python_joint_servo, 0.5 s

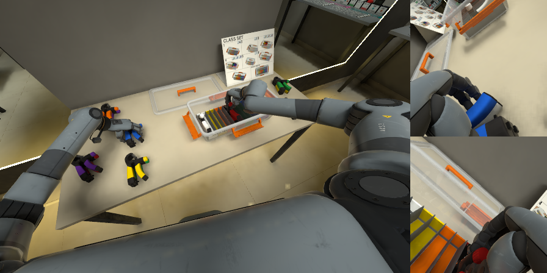R joints 50 67 -74 93 44 -27 47, 668 -274 99, 10 4 -99, 96 26 11, 15, tips 17 29 123, 25 61 125, 6 60 125, -13 42 57. L joints 27 47 -27 81 82 -65 -55, 599 278 46, 2 2 -100, -40 92 1, 67, tips 17 -5 124, 28 -91 125, 6 -85 124, -13 -40 66. Torso joints 674. Base. Camera 120 -15 657, 55 -11 -83, -20 -98 0
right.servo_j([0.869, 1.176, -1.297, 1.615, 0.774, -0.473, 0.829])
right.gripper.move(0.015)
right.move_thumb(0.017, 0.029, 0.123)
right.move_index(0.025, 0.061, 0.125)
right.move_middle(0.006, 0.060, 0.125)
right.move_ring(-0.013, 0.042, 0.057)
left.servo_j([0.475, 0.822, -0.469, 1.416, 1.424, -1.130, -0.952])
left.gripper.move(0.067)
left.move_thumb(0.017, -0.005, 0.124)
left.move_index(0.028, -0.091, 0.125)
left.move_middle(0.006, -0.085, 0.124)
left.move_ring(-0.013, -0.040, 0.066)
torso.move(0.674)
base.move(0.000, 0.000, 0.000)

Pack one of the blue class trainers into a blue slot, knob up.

right.servo_j([0.847, 1.163, -1.317, 1.588, 0.700, -0.410, 0.872])
right.gripper.move(0.000)
right.move_thumb(0.021, 0.060, 0.111)
right.move_index(0.024, 0.043, 0.118)
right.move_middle(0.006, 0.044, 0.117)
right.move_ring(-0.013, 0.041, 0.057)
left.servo_j([0.477, 0.821, -0.470, 1.414, 1.423, -1.131, -0.951])
left.gripper.move(0.027)
left.move_thumb(0.018, -0.036, 0.120)
left.move_index(0.027, -0.077, 0.125)
left.move_middle(0.006, -0.070, 0.122)
left.move_ring(-0.013, -0.040, 0.063)
